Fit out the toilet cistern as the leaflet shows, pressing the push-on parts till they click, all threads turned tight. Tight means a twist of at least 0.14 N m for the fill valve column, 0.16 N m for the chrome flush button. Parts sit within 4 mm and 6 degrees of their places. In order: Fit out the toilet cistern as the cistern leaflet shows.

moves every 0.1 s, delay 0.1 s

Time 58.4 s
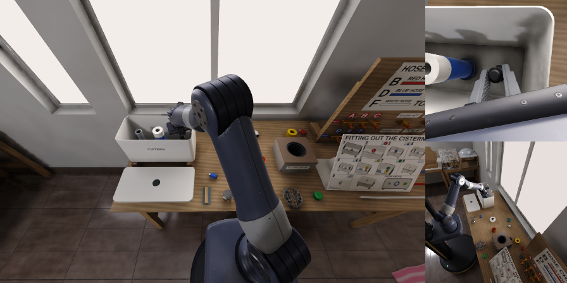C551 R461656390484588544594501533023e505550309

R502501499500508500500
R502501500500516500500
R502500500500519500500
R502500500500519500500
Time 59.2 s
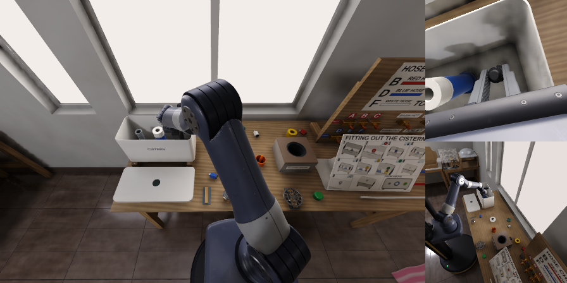C551 R461656389502588547600501494024e500552309

hold
hold
R501500499496500500500
R501500498492500501500
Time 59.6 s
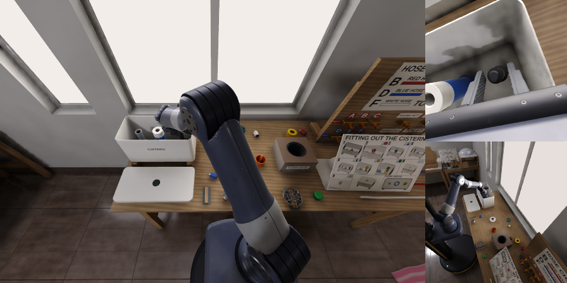C551 R461656390504588547600501490039e500553309

R501500498488500501500
R501501498486500501500
R501501499484500501500
R501500498484500501500
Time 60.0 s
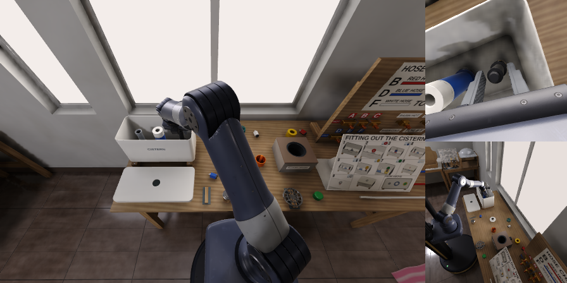C551 R461656389503595532599500490039e501555312

R501500497484500502500
R501500498485500502500
R501500498488500501500
R501499498491500501475
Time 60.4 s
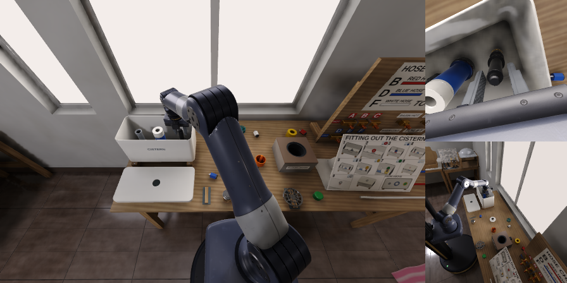C551 R461657389500600508600500490039e501562319

hold
R501499499499500500500
hold
hold
